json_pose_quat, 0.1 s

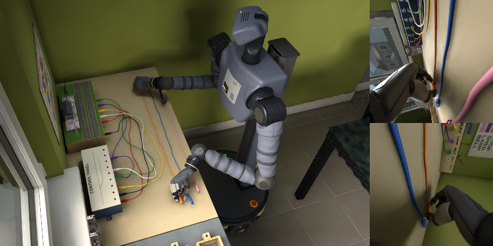R 401 -484 11, -2 -82 -57, 100 -6 6, 8, tips 13 31 124, 16 64 126, 6 44 74, -10 40 66, -22 39 59. L 454 273 10, 17 80 -57, -98 17 -5, 7, tips 13 -32 124, 15 -63 125, 7 -43 74, -10 -40 66, -21 -39 59. Base. Camera 798 962 1413, -29 -59 -76, -92 38 5
{"right": {"position": [0.401, -0.484, 0.011], "rotation": [0.336, 0.654, 0.595, -0.323], "gripper": 0.008, "thumb": [0.013, 0.031, 0.124], "index": [0.016, 0.064, 0.126], "middle": [0.006, 0.044, 0.074], "ring": [-0.010, 0.040, 0.066], "little": [-0.022, 0.039, 0.059]}, "left": {"position": [0.454, 0.273, 0.010], "rotation": [0.367, -0.582, 0.669, 0.280], "gripper": 0.007, "thumb": [0.013, -0.032, 0.124], "index": [0.015, -0.063, 0.125], "middle": [0.007, -0.043, 0.074], "ring": [-0.010, -0.040, 0.066], "little": [-0.021, -0.039, 0.059]}, "base": [0.000, 0.000, 0.000]}

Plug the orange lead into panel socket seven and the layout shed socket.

{"right": {"position": [0.402, -0.485, 0.009], "rotation": [0.334, 0.655, 0.596, -0.322], "gripper": 0.007, "thumb": [0.015, 0.033, 0.124], "index": [0.016, 0.062, 0.126], "little": [-0.021, 0.039, 0.059]}, "left": {"position": [0.454, 0.273, 0.008], "rotation": [0.366, -0.582, 0.670, 0.279], "thumb": [0.016, -0.032, 0.125], "index": [0.015, -0.061, 0.125], "middle": [0.006, -0.044, 0.074]}}
